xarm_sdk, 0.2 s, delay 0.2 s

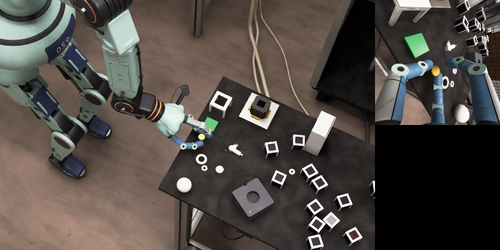R 557 -73 30, 79 21 -58, 49 -78 39, 24, tips 0 -18 146, 21 12 147, -15 10 147. Base. Camera 836 -765 1594, -19 40 -90, 89 46 2
arm.set_servo_cartesian([557.5, -73.4, 29.7, 146.2, -45.9, 57.5])
arm.set_gripper_position(141)
arm.move_thumb(0.0, -17.7, 145.9)
arm.move_index(20.9, 12.2, 146.5)
arm.move_middle(-14.6, 9.7, 146.6)
base.move(0.0, 0.0, 0.0)

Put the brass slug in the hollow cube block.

arm.set_servo_cartesian([587.9, -26.6, 81.7, 147.3, -46.0, 66.9])
arm.set_gripper_position(53)
arm.move_thumb(0.0, -11.5, 143.6)
arm.move_index(21.3, 12.3, 146.7)
arm.move_middle(-8.3, 1.4, 142.4)
base.move(0.0, 0.1, 0.0)
